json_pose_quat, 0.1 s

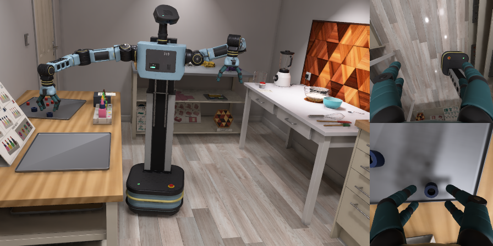R 450 -607 895, 0 1 -100, 0 100 1, 55, tips 18 -36 131, 19 35 131, -19 35 131, -19 -35 131. L 389 418 1124, 0 0 -100, 0 -100 0, 112, tips 19 66 131, 19 -66 131, -19 -66 131, -19 66 131. Base. Camera 2204 143 1482, -94 2 -33, 0 100 7
{"right": {"position": [0.450, -0.607, 0.895], "rotation": [0.001, 0.001, -1.000, -0.003], "gripper": 0.055, "thumb": [0.018, -0.036, 0.131], "index": [0.019, 0.035, 0.131], "middle": [-0.019, 0.035, 0.131], "ring": [-0.019, -0.035, 0.131]}, "left": {"position": [0.389, 0.418, 1.124], "rotation": [0.000, 1.000, 0.000, -0.001], "gripper": 0.112, "thumb": [0.019, 0.066, 0.131], "index": [0.019, -0.066, 0.131], "middle": [-0.019, -0.066, 0.131], "ring": [-0.019, 0.066, 0.131]}, "base": [0.000, 0.000, 0.000]}

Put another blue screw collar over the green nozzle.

{"right": {"position": [0.450, -0.608, 0.894], "rotation": [-0.001, 0.001, -1.000, 0.000], "index": [0.019, 0.036, 0.131]}, "left": {"position": [0.388, 0.418, 1.124]}}
